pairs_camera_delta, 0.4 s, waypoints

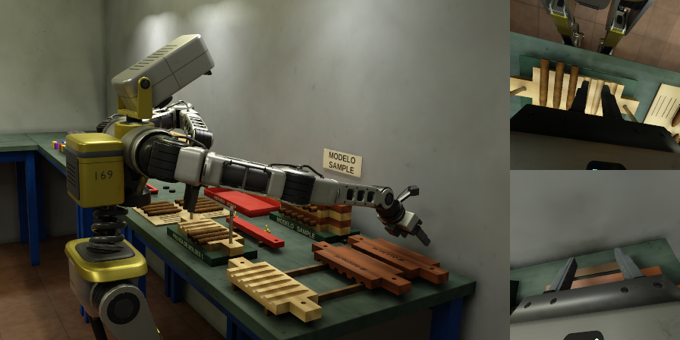R 462 194 1474, 62 58 53, 53 18 -83, 70. L -200 113 1547, -19 98 10, -52 -18 83, 24. Base. Camera 1400, 3 -98 -19

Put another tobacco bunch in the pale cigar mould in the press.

R: position x=+0 y=-1 z=+0 rotation rx=-0.1 ry=+0.0 rz=+0.0 | L: position x=-61 y=-19 z=+140 rotation rx=-0.2 ry=-0.1 rz=+0.4 grip=+6
